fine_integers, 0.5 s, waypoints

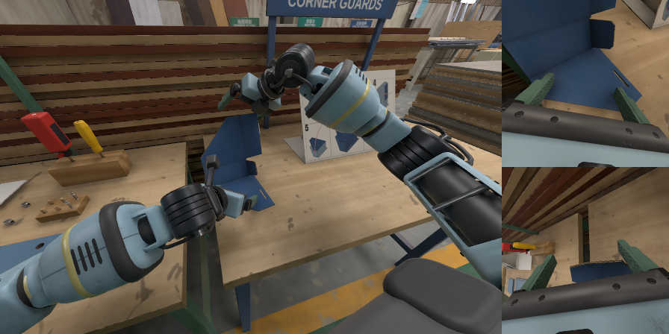R 705 -207 187, 66 39 -64, 3 -87 -50, 107. L 548 -129 18, 56 -55 -62, -71 -71 0, 104. Base. Head -24 39. Camera 233 -35 375, 71 -32 -62, -41 -91 0
70500,-20726,18674,-24618,2086,-9339,10670,54806,-12857,1781,23663,-9806,11483,10400,0,0,0,-4250,6754

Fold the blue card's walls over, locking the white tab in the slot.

62750,-20745,19282,-25099,2131,-10863,10646,54881,-12736,408,23964,-9908,11176,10400,-8,1,0,-4247,6752
